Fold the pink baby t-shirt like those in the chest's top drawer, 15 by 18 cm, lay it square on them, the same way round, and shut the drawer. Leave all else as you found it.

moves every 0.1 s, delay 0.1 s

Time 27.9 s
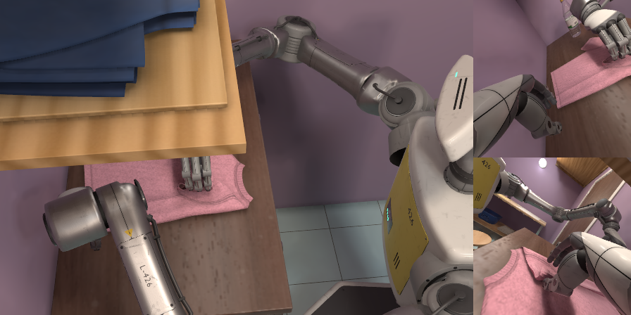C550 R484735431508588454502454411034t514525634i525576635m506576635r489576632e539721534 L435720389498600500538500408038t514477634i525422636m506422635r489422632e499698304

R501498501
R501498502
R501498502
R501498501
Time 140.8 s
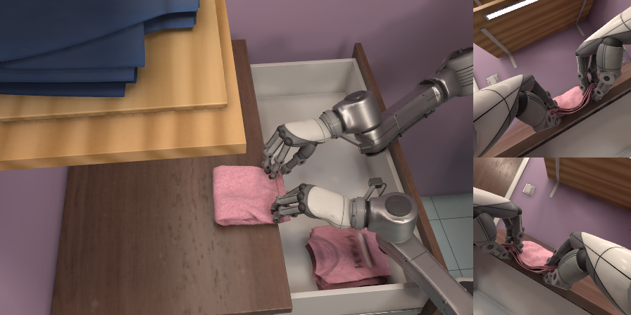C550 R523738439446577467423439483006t516534635i526555636m507558637r489552632e644723506 L525738415430568520570572499004t516464635i526445636m507442636r489445632e626725330

Rt502518495i498492497m499495497 Lt501492498m500503498
Rt503526492i497488495m499493495 Lt502483495i497509497m499506497
Rt503527490i496487494m499491495 Lt503475491i496514494m499508495r500501499
Rt503526490 Lt503474490i496515493m499510495
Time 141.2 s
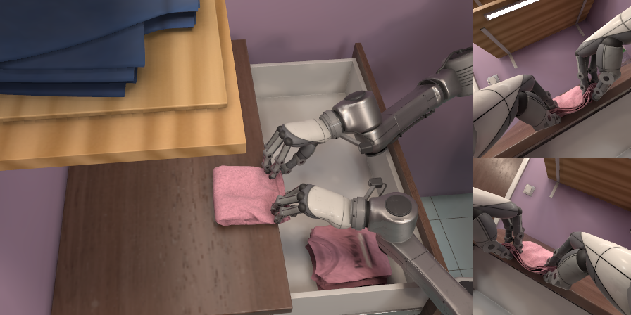C550 R523738439446577466423439483004t516537635i525555636m506558637r489552632e644723506 L525738415430568520570572499002t516462635i525445636m507443637r489448632e626725330

Rt503525491 Lt503474490
Rt503525491i498485494 Lt503475491i496515494
Rt503525491 Lt503475491
R501497499t503524491 L500497500500500499500t503475491
R500494499500501499500t503525491 L500493500501500497500t503475490
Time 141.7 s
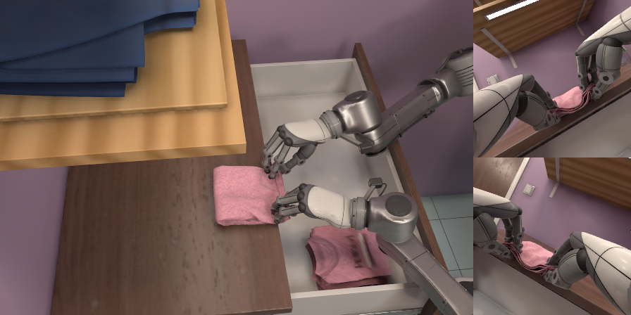C550 R523738439446577466423439483003t516538635i526556636m506558637r489552632e644723506 L525738415430568520570572499001t516462635i524445636m507443637r489448631e626725330

R500491499501501498500t503525491 L500490499501501496500t503474491
R500489499501500497500t503525491 L500489499500501496500t503475491e492493497
R500488499t503525491 L500488499500500496500t503475491e491492499
R500490500500500498500t503525491 L500488500501500496500t503474491
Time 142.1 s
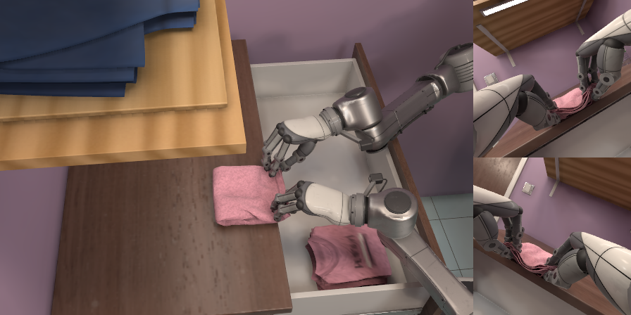C550 R522735439448579467421441483003t516538635i527555636m506558637r489552632e642720507 L525735415433572521573568498001t516462635i523445636m507444636r489448631e624724329

R500489499500500497500t503525491 L500489499501500496500t503474491
R500489499501500497500t503525491 L500489499500500496500t503474491
R500489499501500497500t503525490 L500488499500500495500t503474490i498516493
R499487499501500496500t503525490 L499487499501500493500t503474490
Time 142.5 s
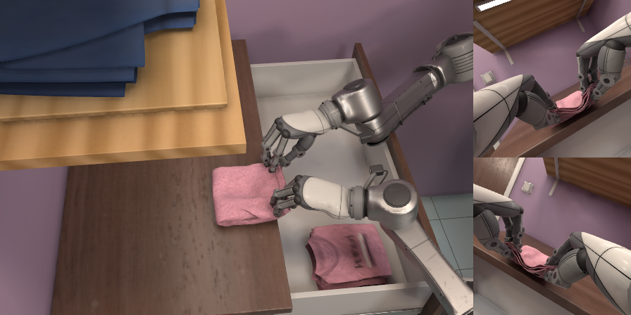C550 R522731439451581468419444483003t516538635i527555636m506558637r489552632e639715510 L524731415438575521577564499001t516462635i523445636m507444636r489448631e621721329

R499486499500500494500t503525490e484476509 L499486499501500493500t503474490
R498486499500500494500t503525491e483474508 L498485499501500493500t503474490i493512495m499509496
R498487500501500494500t503525491 L498486499501500492500t503474490
R499486499501500494500t503525491 L499486499501500492500t503474490
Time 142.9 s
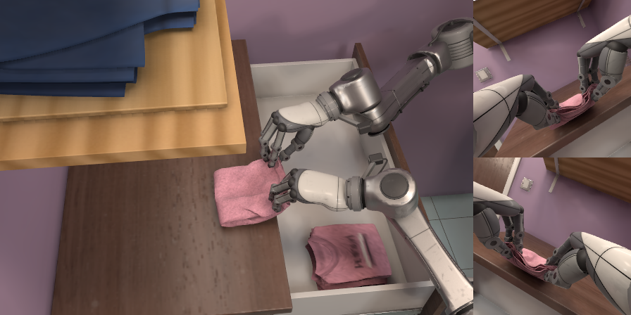C550 R521726439457584468415450483002t516538635i527555636m506558637r489552632e634707514 L524726415446581523583556500000t516461635i528447635m507444636r489448631e618717329

R499486498501500494500t503525491 L499487499500500492500t503474490i495514494
R499486499501500494500t503525491 L498485499500500493500t503474490
R499487499501499494500t503525491 L499485499501500492500t503474490
R500486499501499493500t503525491 L500486499501500492500t503474490
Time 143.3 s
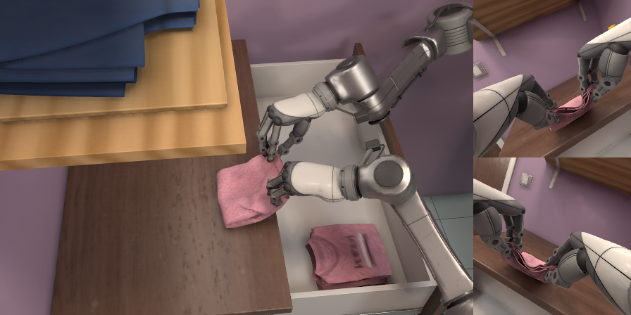C550 R521721439464588469411458483002t516538635i527555636m506558637r489552632e629698516 L523721415455586523589546500000t516462635i524446636m506445636r489448631e614712330

R500486499501500493500t503525491 L500486499501499492500t503474490e488484503
R500486499501500493500t503525491 L500486499500499492500t503474490
R500487499501500493500t503525491 L500486498500500492500t503474490
R500487499501500493500t503525491 L500486498501500492500t503474490
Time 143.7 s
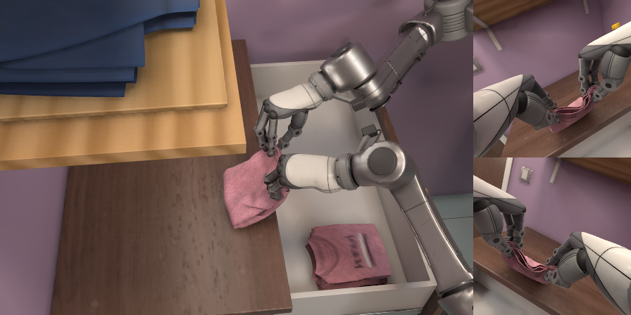C550 R520716439473591470407467482002t516538635i527554636m506558636r489552632e624688517 L523716415466591524594535501000t516462635i524446636m506445636r489448631e609707330

R500486499501500493500t503525491 L500486499501500491500t503474490
R500485499501500493500t503525491 L500486499501500491500t503474490
R501487499501500493500t503525491 L500487499501500492500t503474490
R502488499501500493500t503526491 L502487499501500494500t503474490
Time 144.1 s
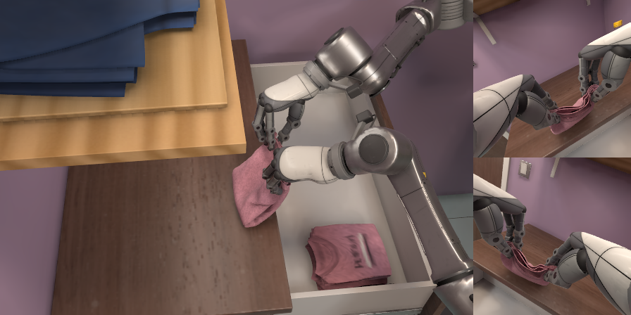C550 R520711439483594471405476482002t516537635i526554636m506558636r489552632e620680517 L523711415478594526597523501000t516462635i524446636m506445636r489448631e606701332

R503488499501500494500t503526491e491481496 L503488499500500494500t503474490
R503488499501500494500t503526491 L503488499500500494500t503474490
R503488499501500494500t503526490m500490496 L502488499501500494500t503474490
R503488499501500494500t503526490 L502488499501500494500t503474490
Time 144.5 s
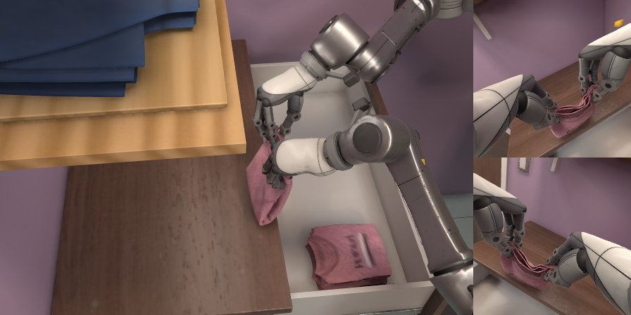C550 R521707439491595472403486481002t516537635i526554636m506558636r489552632e618672516 L524706415487595526599514501000t516462635i524446636m506445636r489448631e603697334

R502488499501500494500t503526490 L503488499500500495500t503474490
R503488499501500494500t503526490 L503488499500500495500t503474490
R503491498501500496500t503526490 L503491499500500496500t503474490
R502495499t503526490 L502495499t503474490
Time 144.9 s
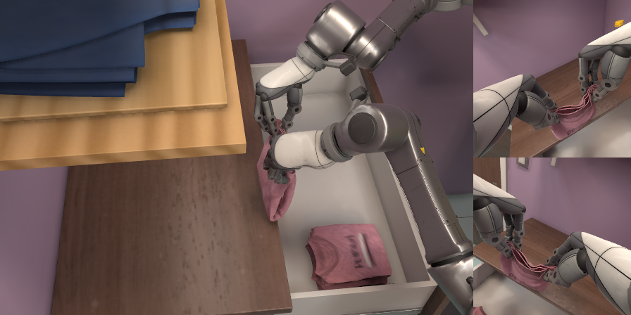C550 R522703439500596472402495481002t516537635i526554636m506557637r489552632e615667515 L524702415494596527600506501000t516462635i524446636m506445636r489448631e601693335

Rt503526490 L501498499500500499500t503474490
Rt503526490 Lt503474490
Rt503526490 Lt503474490
Rt503526490 Lt503474490
